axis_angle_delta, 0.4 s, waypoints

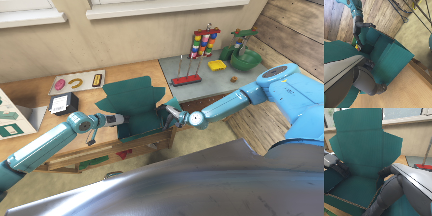R 378 -82 64, 7 69 -72, 99 0 10, 96, tips 15 -21 118, 25 108 123, 3 108 125. L 425 140 35, 34 4 -94, -10 100 1, 40, tips 16 -27 124, 21 -83 125, 4 -81 125. Base. Head -15 57. Camera 103 -19 609, 52 -14 -84, -27 -96 0

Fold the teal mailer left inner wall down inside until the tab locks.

right position: -0.1 0.0 -0.3; rotation: -0.06 0.96 0.29 1.2; thumb: 0.0 0.1 0.1; index: -0.4 -0.3 0.1; middle: 0.2 -0.2 0.1
left position: 0.0 0.2 0.0; rotation: -0.93 -0.09 -0.35 5.5; gripper: 3.5; thumb: 0.0 -0.4 0.0; index: 0.0 0.1 0.0; middle: 0.0 0.1 0.0
